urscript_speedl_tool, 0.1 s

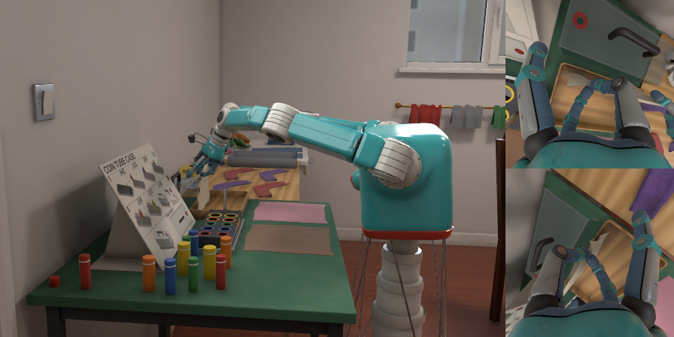R -161 333 1831, -40 92 4, 86 39 -33, 0, tips 0 -10 120, 75 0 122, 0 1 118, -75 0 122. L -173 333 1639, -46 88 14, -77 -47 44, 0, tips 0 10 120, 75 0 121, 0 -1 118, -75 0 122. Base. Camera 481, 0 19 98, 100 -1 0

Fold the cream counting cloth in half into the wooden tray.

speedl(in_tool([-0.008, 0.000, 0.021, 0.00, 0.00, 0.00]), a=5) # right
rq_move(255) # right
set_thumb([0.000, 0.000, 0.000]) # right
set_index([0.000, 0.000, 0.000]) # right
set_middle([0.000, 0.000, 0.000]) # right
set_ring([0.000, 0.000, 0.000]) # right
speedl(in_tool([0.013, 0.000, 0.033, 0.00, 0.00, 0.00]), a=5) # left
rq_move(255) # left
set_thumb([0.000, 0.000, 0.000]) # left
set_index([0.000, 0.000, 0.000]) # left
set_middle([0.000, 0.000, 0.000]) # left
set_ring([0.000, 0.000, 0.000]) # left
set_base([0.000, 0.000, 0.00])
